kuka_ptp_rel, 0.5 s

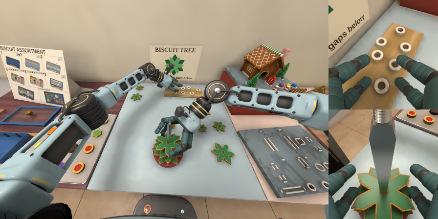R joints 97 47 -97 118 -42 59 -157, 312 1 105, -43 64 -64, 83 55 0, 74, tips 19 -45 131, 19 45 131, -19 46 131, -19 -46 131. L joints 80 9 -76 44 -74 46 -131, 700 -43 66, 38 -70 -60, -87 -49 1, 35, tips 19 26 131, 19 -26 131, -19 -26 131, -19 25 131. Torso joints 579. Base. Head 3 47. Camera 135 2 458, 68 4 -73, 5 -100 0

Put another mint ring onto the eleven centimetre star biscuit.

R: PTP_REL {A1 -0.06, A2 0.08, A3 -0.01, A4 -0.01, A5 0.01, A6 0.04, A7 -0.10}
R: GRIP(74.5)
R: SET_middle({middle_x 0.0, middle_y -1.3, middle_z -0.7})
R: SET_ring({ring_x 0.0, ring_y 1.6, ring_z 0.1})
L: PTP_REL {A1 0.03, A2 -0.20, A3 -0.06, A4 -0.18, A5 -0.01, A6 -0.03, A7 0.03}
